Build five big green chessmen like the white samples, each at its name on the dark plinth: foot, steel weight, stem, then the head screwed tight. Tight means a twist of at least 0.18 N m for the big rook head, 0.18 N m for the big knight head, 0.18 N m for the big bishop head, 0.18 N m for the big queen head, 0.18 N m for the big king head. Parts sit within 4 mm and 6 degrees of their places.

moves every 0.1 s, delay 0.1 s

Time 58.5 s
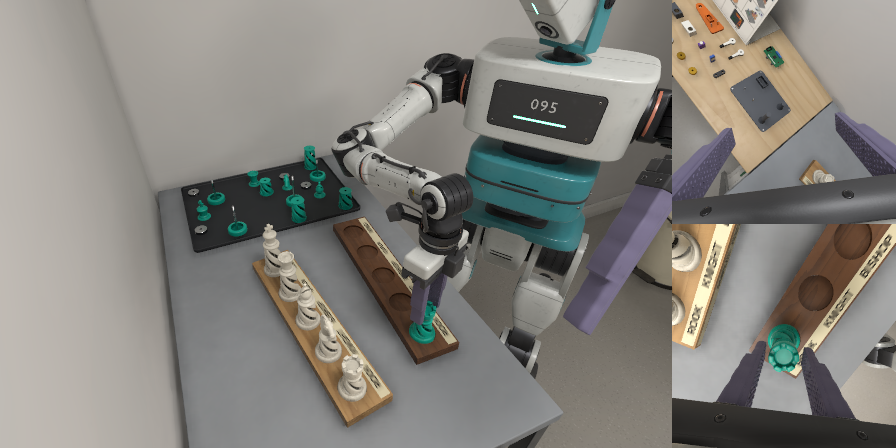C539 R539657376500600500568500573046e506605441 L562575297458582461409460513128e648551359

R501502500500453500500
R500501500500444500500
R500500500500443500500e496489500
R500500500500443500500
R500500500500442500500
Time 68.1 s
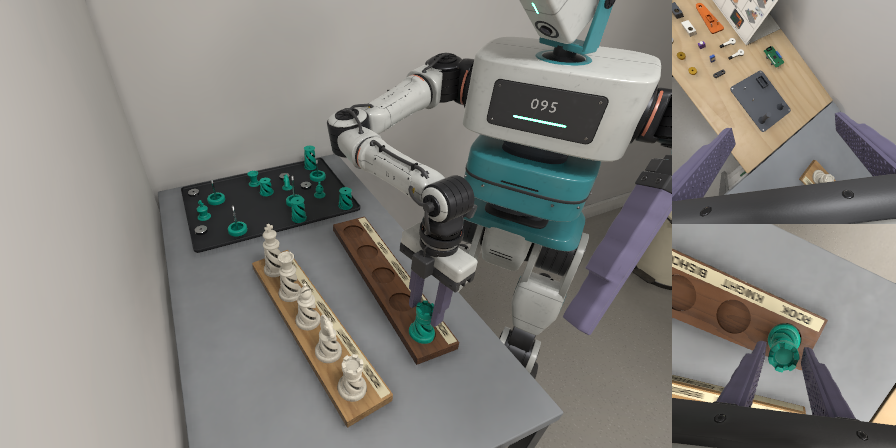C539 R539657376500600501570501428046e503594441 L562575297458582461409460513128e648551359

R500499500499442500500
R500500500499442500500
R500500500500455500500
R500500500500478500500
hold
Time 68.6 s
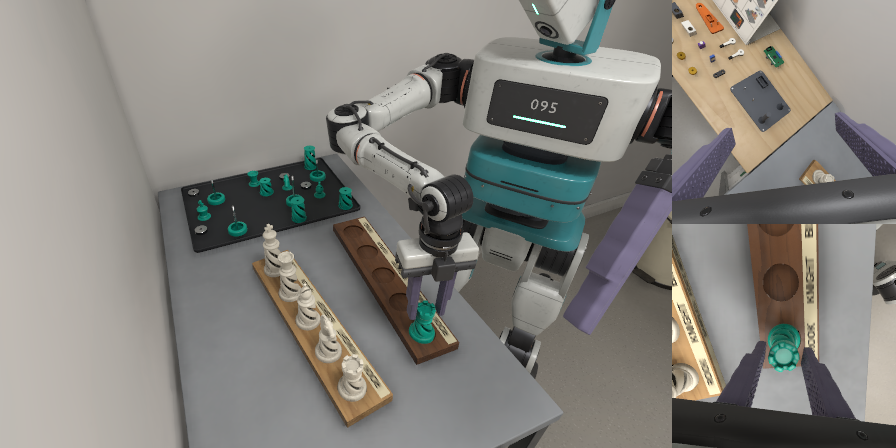C539 R539657376500600500597500523046e503592441 L562575297458582461409460513128e648551359

hold
hold
R500500500500501500460
R500501500500500500460
R500501500500500500460
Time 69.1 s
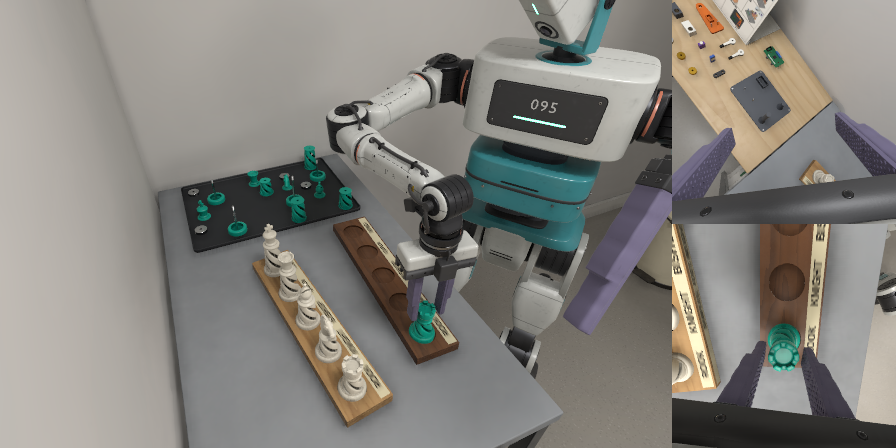C539 R539657376500600500596500528046e503592441 L562575297458582461409460513128e648551359

R500500500500500500460
R500500500500500500490
R500500500500500500490
R500501500500506500490
R500503499500518500500
R501505499500532500500e501501499
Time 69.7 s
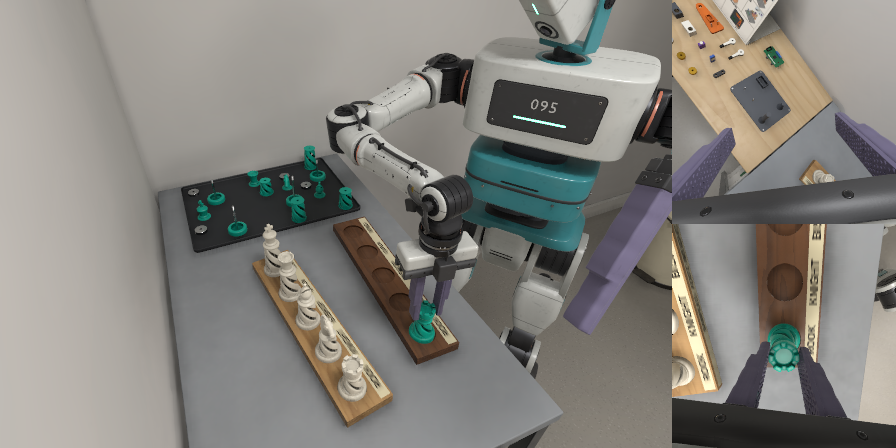C539 R539657376500600500598500521036e503592441 L562575297458582461409460513128e648551359

R501505499500547500500e501501499
R500505500500556500500
R500505500500559500500
R500505500500559500500
R501505500500559500500
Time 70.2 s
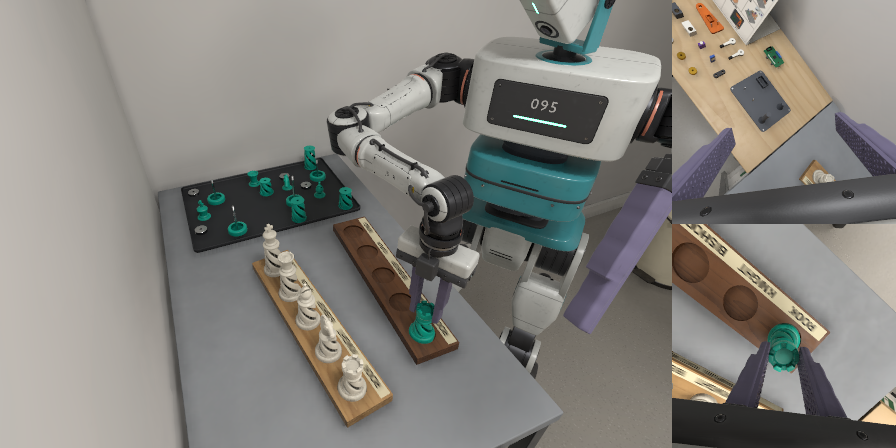C539 R539657375500600500573500432036e503593441 L562575297458582461409460513128e648551359

R501505500500559500500e500504501
R500505500500559499500e500503500
R500505500500559499500
R501505500500559500500
R501505500500559500500
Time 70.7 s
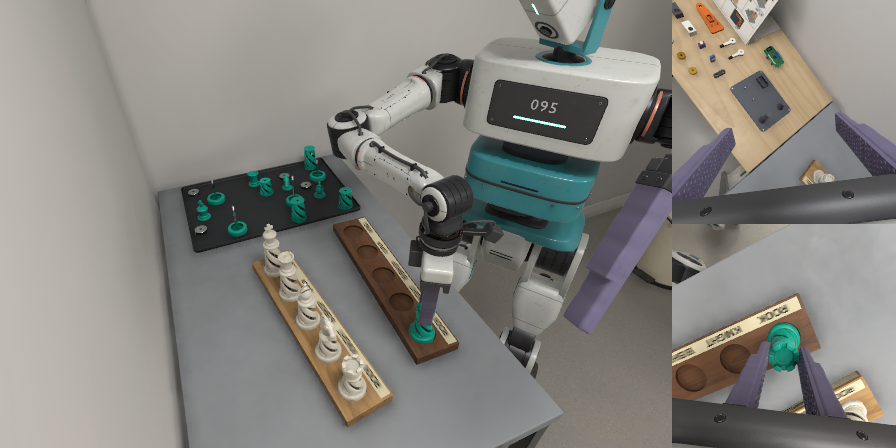C539 R539657376500600500471500404036e503595441 L562575297458582461409460513128e648551359

R501505500500559499500
R500505500500559499500e501505500
R501505500500559499500e501504500
R501505500500559500500
R501505500500559500500
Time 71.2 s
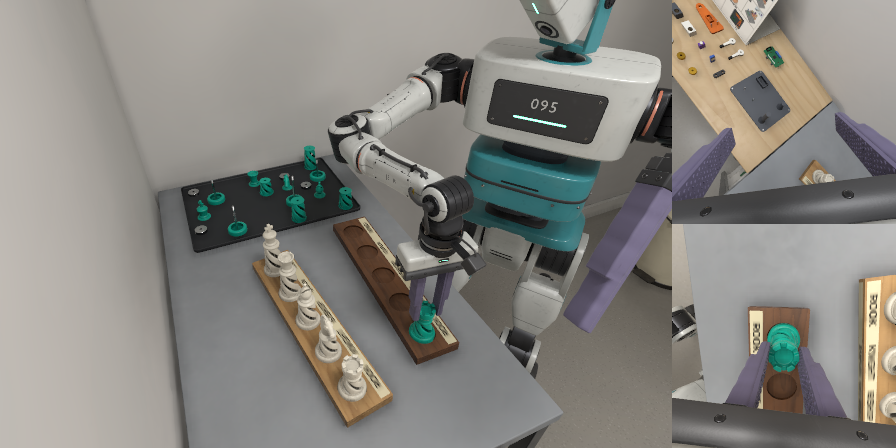C539 R539657375500600500404500473036e504597441 L562575297458582461409460513128e648551359

R500505500500559499500
R500505500500559499500
R501505500500559500500e501506501
R501505500500559500500
R501505500500559499500
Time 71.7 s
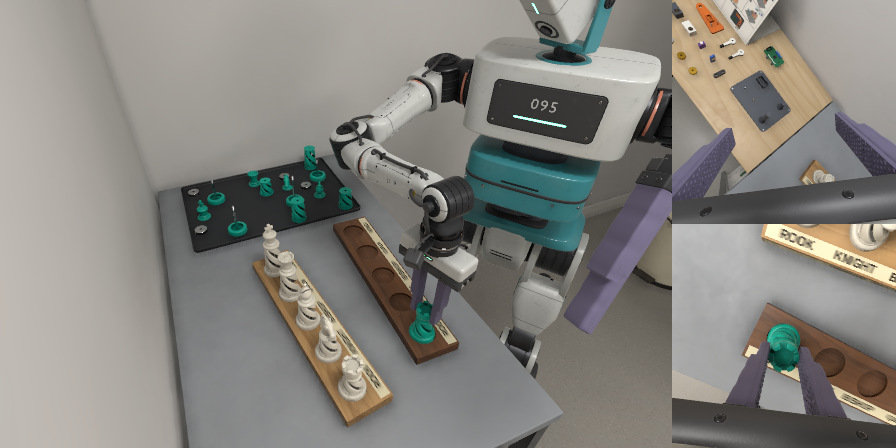C539 R539658376499600500443499582036e505601441 L562575297458582461409460513128e648551359

R500505500500559499500
R501505500500559500500
R501505500500559500500e503509501
R500504500500552500500e502507501
R500502500500540500500e502507501
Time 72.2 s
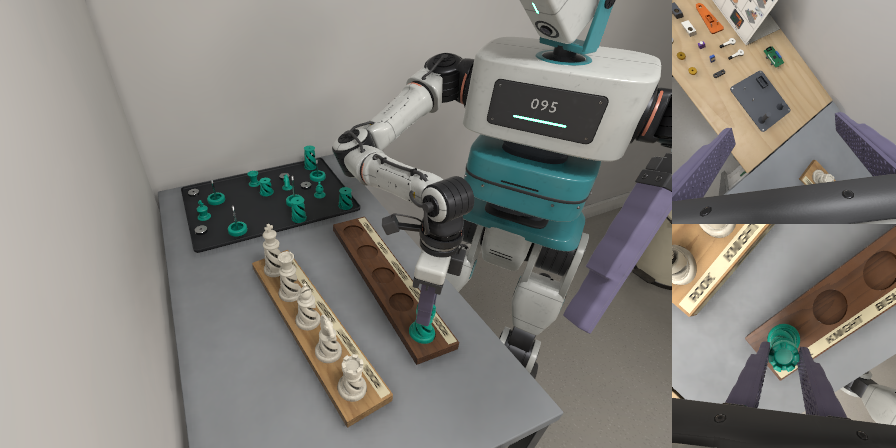C539 R539658376500600500547500588036e507605441 L562575297458582461409460513128e648551359

R500501500500525500500
hold
hold
R500500500500501500500
hold
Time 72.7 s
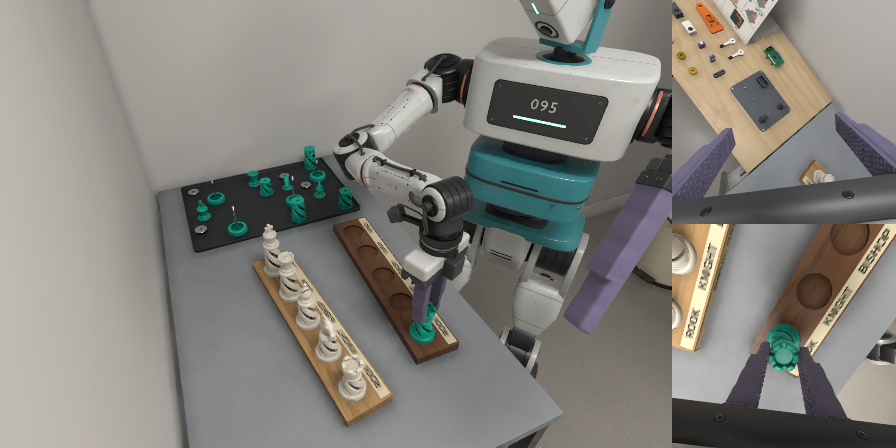C539 R539658376500600500571500570036e507607441 L562575297458582461409460513128e648551359

hold
R500501500500500500514
R500501500500500500510
hold
hold
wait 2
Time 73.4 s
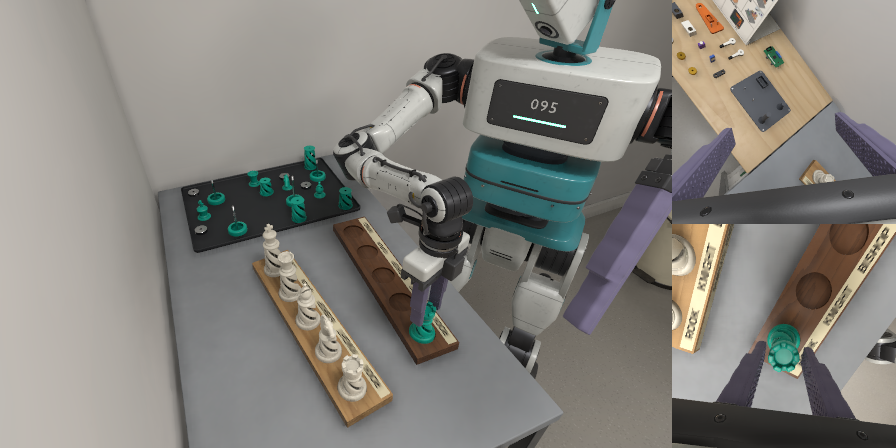C539 R539658376500600500572500569046e507607441 L562575297458582461409460513128e648551359

R500499500500487500500
R500499499500466500500
R500500499500451500500e496490500
R500500500500447500500
R500500500500446500500
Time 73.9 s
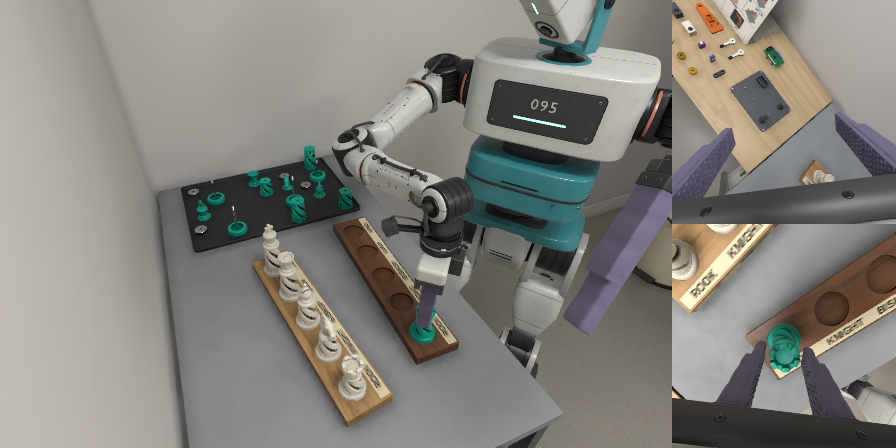C539 R539658375500600500525500597046e507605441 L562575297458582461409460513128e648551359

R500500501500446500500
R500500500500447500500
R500500500500447500500
R500500500500446499500e497491500
R500500500500446500500
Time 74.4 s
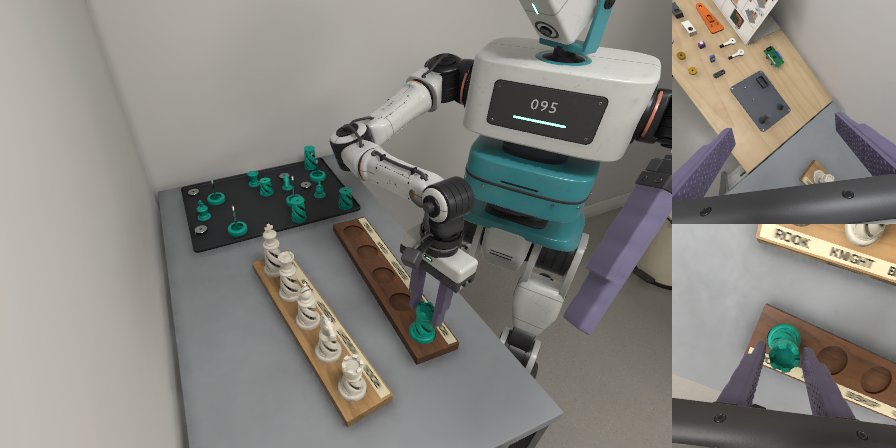C539 R540658375500600500430500571046e505602441 L562575297458582461409460513128e648551359

R500500500500446500500
R500500500500446500500
R500500500500447500500
R500500500500447500500
R500500500500458500500e498492500
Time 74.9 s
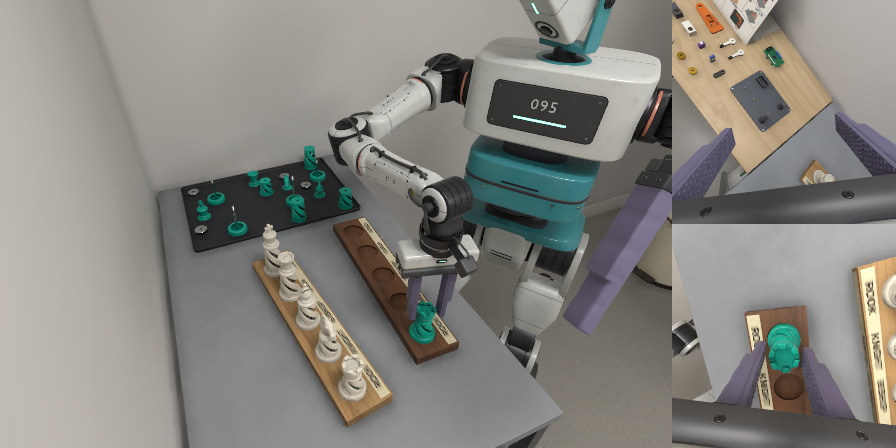C539 R539658375500600500403500477046e504599441 L562575297458582461409460513128e648551359

R500500500500480500500
hold
hold
R500500500500501500460
R500500500500500500460
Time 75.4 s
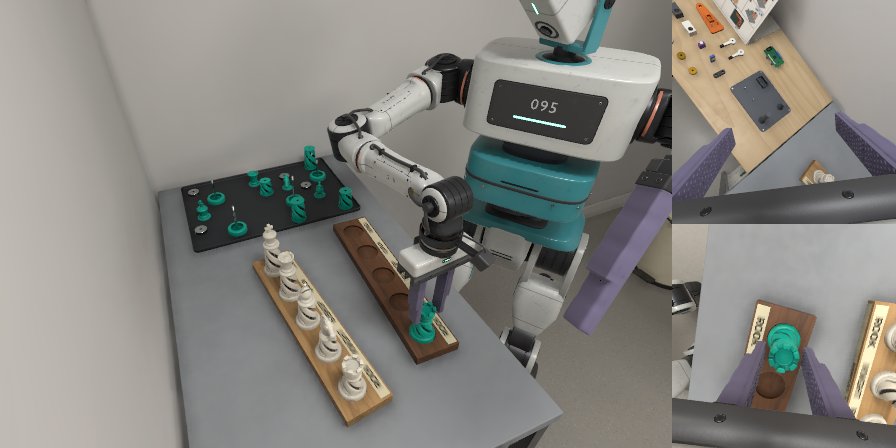C539 R539658375500600500413500451046e504597441 L562575297458582461409460513128e648551359

R500500500500500500460
hold
R500500500500500500464
hold
R500501500500502500500
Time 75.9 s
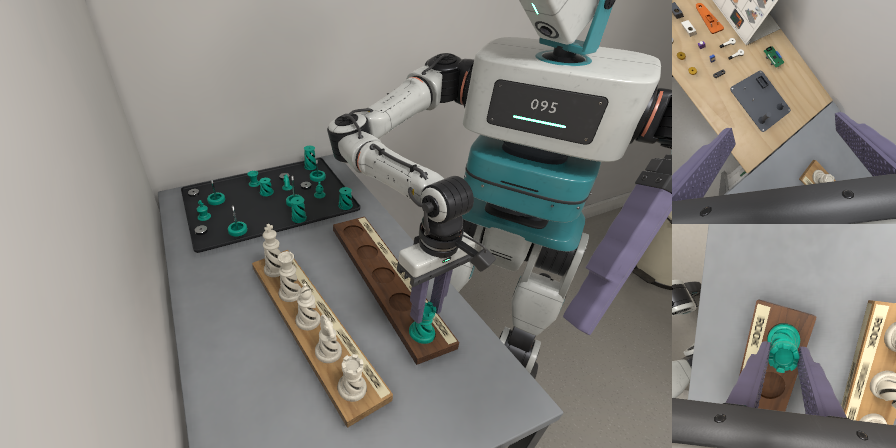C539 R539658375500600500413500451035e504597441 L562575297458582461409460513128e648551359

R500502500500512500500
R500504500500524500500
R500504500500537500500
R500504501500547500500
R500504501500552500500
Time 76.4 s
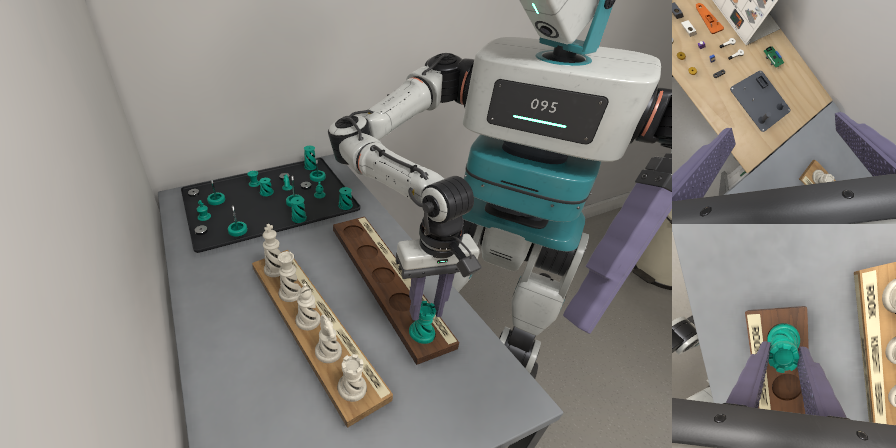C539 R539658375500600500400500493035e504598441 L562575297458582461409460513128e648551359

R500504500500553500500
R500504500500553500500e502506500
R500504500500553499500e501506501
R500504500500553499500e501507501
R501504500500551500500
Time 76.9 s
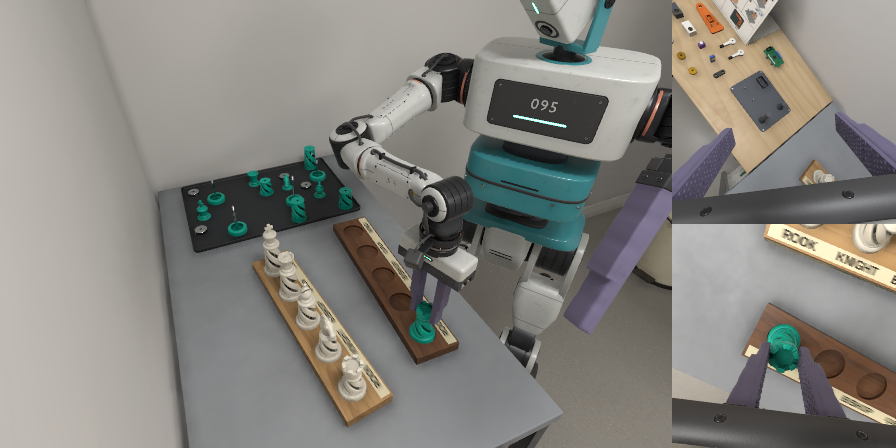C539 R539658375500600500440500580035e505601441 L562575297458582461409460513128e648551359

R501502500500542500500
R500500500500531500500
R499500500500517500500
R500500500500506500500
hold
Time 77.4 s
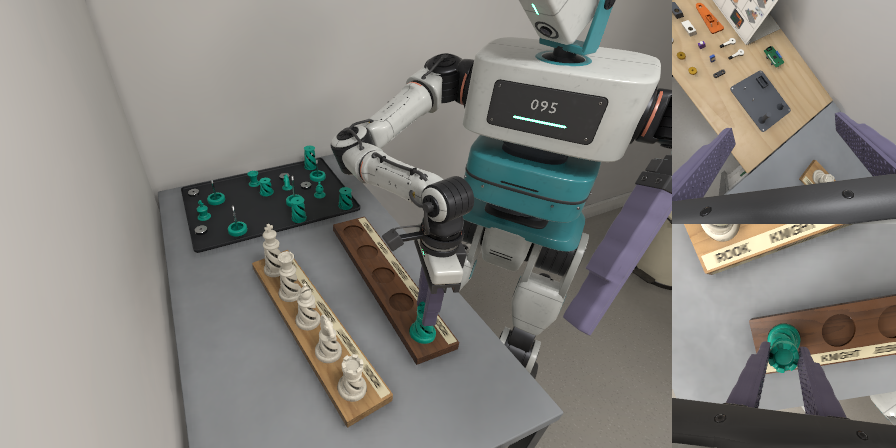C539 R540658375500600500493500600035e506604441 L562575297458582461409460513128e648551359

hold
R500503500
R500507500
R500508501500503500500
R500510501500508500500
R499510500500518500500
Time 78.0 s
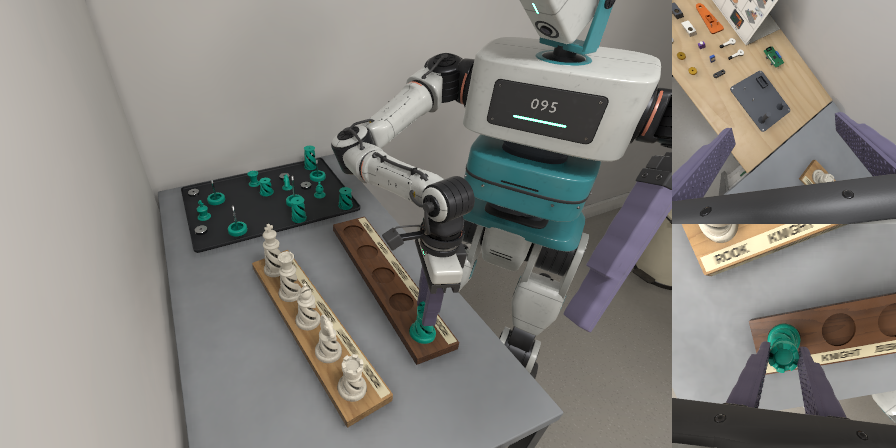C539 R540658375500600500494500600035e506604441 L562575297458582461409460513128e648551359

R500510500500529500500
R500510500500534500500e501507502
R500510500500535499500e501507502
R499510500500533499500e502508501
R500510501501529500500e502508502
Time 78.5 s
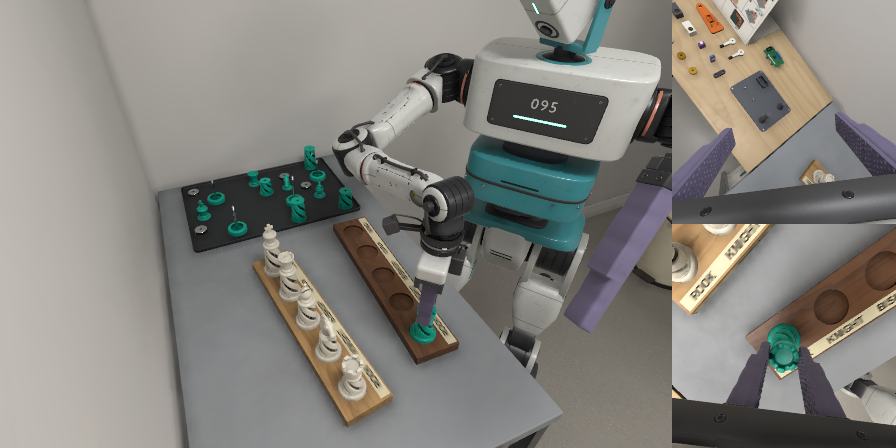C539 R540658375500600500543500590035e507606441 L562575297458582461409460513128e648551359

R500510501501523500500
R499510501501516500500
R499507501
R499504501
R499503501501502500500
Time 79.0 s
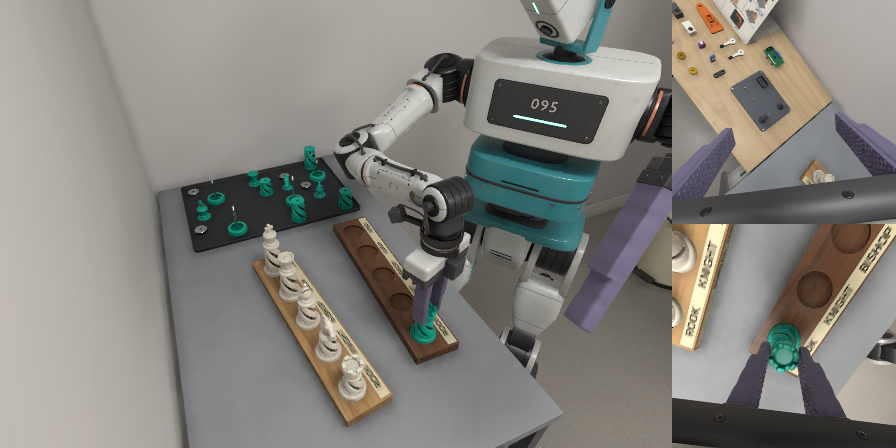C539 R540658375500600500571500570035e507607441 L562575297458582461409460513128e648551359

R499501501
hold
hold
hold
Re497493500
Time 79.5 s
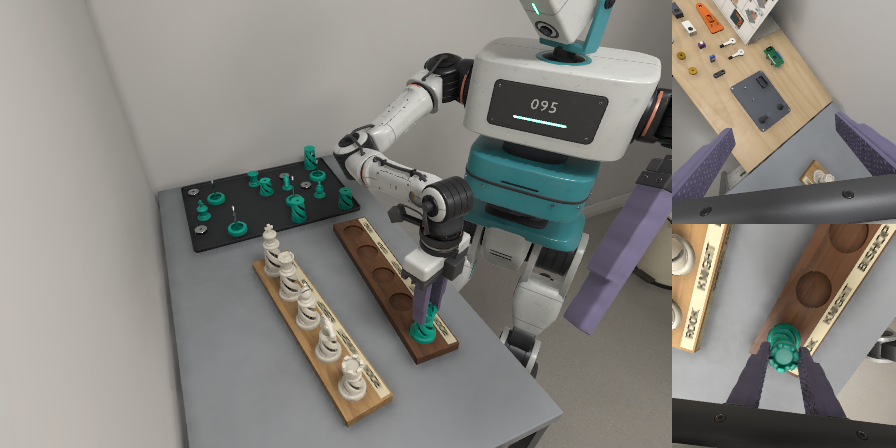C539 R540658375500600500572500569035e507607441 L562575297458582461409460513128e648551359

Re493483500
Re491476501
Re493474499
Re495473498
Re496471498
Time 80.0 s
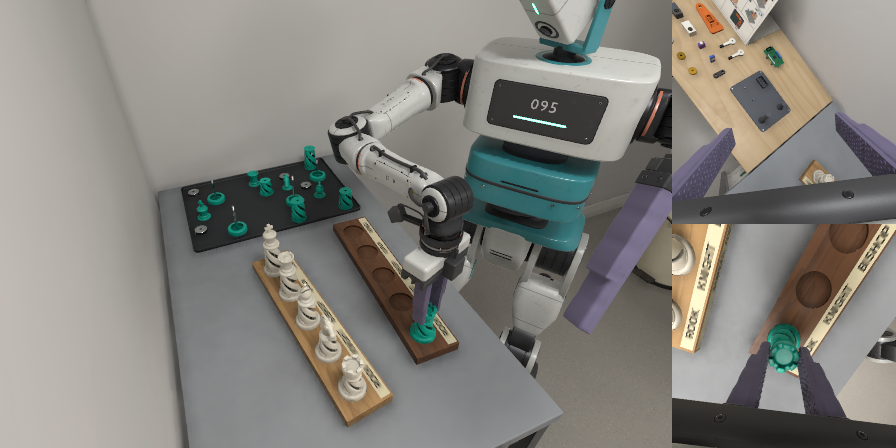C539 R540658375500600500572500569035e504598441 L562575297458582461409460513128e648551359

Re497471499
Re499478499
hold
hold
hold
